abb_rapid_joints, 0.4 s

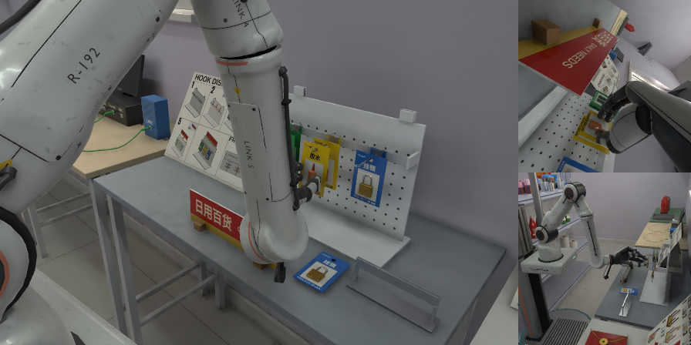R joints 14 39 130 -16 -95 -48, 687 12 162, 99 -13 -10, 13 99 5, 26, tips 21 44 176, 34 89 177, 9 93 178, -14 61 80, -31 59 73. Torso joints 561. Base. Camera -4 -363 542, 73 53 -43, 59 -81 1
MoveAbsJ [13.9,38.8,130.3,-15.9,-94.9,-48.1], vmax, fine, tool0;
g_MoveTo 26.0;
Set_thumb [20.9,43.6,175.8];
Set_index [33.7,88.7,177.3];
Set_middle [9.4,93.2,177.8];
Set_ring [-14.0,61.1,79.7];
Set_little [-31.5,59.1,72.5];
Set_torso [560.6];
Set_base [0.0,0.0,0.0];

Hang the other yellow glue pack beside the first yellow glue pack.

MoveAbsJ [13.6,44.1,125.5,-12.8,-100.2,-49.5], vmax, fine, tool0;
g_MoveTo 11.1;
Set_thumb [22.9,56.1,172.5];
Set_index [33.0,84.1,176.0];
Set_middle [8.5,85.9,175.3];
Set_ring [-14.1,61.3,79.3];
Set_little [-31.0,59.1,72.6];
Set_base [0.1,0.1,0.0];
